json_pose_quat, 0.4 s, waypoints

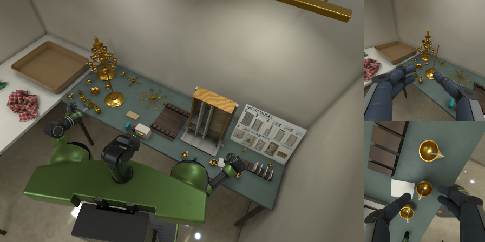R 415 -487 873, -1 0 -100, -99 -14 1, 52, tips 0 -36 146, 12 34 146, -12 34 147. L 501 435 1222, 91 25 -35, 26 -97 -1, 34, tips 0 26 145, 12 -25 147, -12 -25 146. Base. Camera -217 -183 2276, 56 2 -83, 14 -99 6
{"right": {"position": [0.415, -0.487, 0.873], "rotation": [0.003, 0.755, -0.656, -0.002], "gripper": 0.052, "thumb": [0.000, -0.036, 0.146], "index": [0.012, 0.034, 0.146], "middle": [-0.012, 0.034, 0.147]}, "left": {"position": [0.501, 0.435, 1.222], "rotation": [0.078, -0.813, -0.107, -0.567], "gripper": 0.034, "thumb": [0.000, 0.026, 0.145], "index": [0.012, -0.025, 0.147], "middle": [-0.012, -0.025, 0.146]}, "base": [0.000, 0.000, 0.000]}

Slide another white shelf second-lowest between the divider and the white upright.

{"right": {"position": [0.414, -0.489, 0.828], "rotation": [-0.001, 0.755, -0.656, 0.002]}}
